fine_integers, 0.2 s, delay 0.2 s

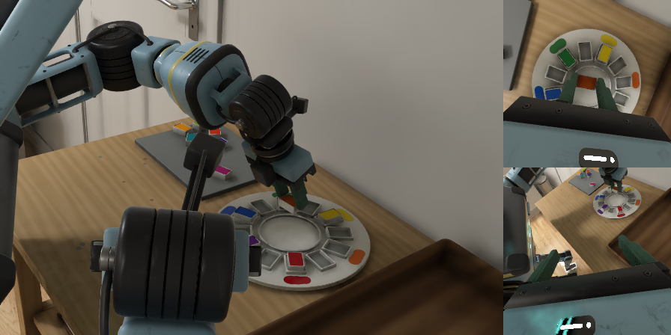R 388 -204 1088, 14 79 -60, 98 -19 -2, 110. L 644 166 894, 38 20 -90, 46 -89 0, 35. Base. Camera 304 -690 1474, 26 83 -50, 96 -26 6
38840,-20428,108773,-18482,-15081,-9096,11000,64389,16575,89354,-28804,-7076,-6537,3493,0,0,0

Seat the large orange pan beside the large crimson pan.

38839,-20436,108758,-18477,-15073,-9097,11000,69024,10273,88005,-27170,-10675,-6216,3003,-3,5,-1
